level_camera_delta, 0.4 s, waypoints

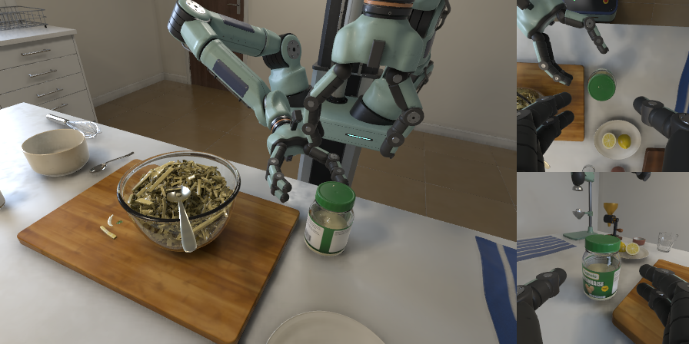R 130 369 510, 28 21 -94, -96 1 -28, 108, tips 0 -66 177, 15 64 178, -15 64 178. L 161 218 431, -2 100 0, 95 2 -31, 90, tips 0 57 177, 15 -56 178, -15 -56 178. Camera 459, 3 56 83, 100 -5 0

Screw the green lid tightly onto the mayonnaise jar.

R490476534500499500501t500499500i500500500m500500500 L500498501500501500499t500500500i500500500m500500500
